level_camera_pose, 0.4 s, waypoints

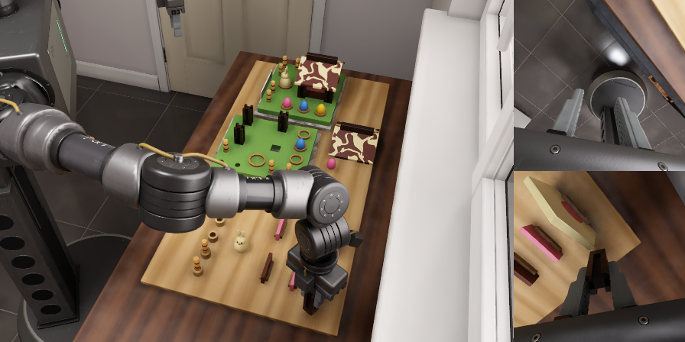R 113 920 528, 0 100 0, 70 0 -71, 24. L -229 796 1318, 0 100 0, 29 0 -96, 40. Camera 1006, 0 73 69, 100 0 0
R528730382500600500570500429024 L443699579500600500529500404040

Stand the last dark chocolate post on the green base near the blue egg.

R528710395500600500570500429022
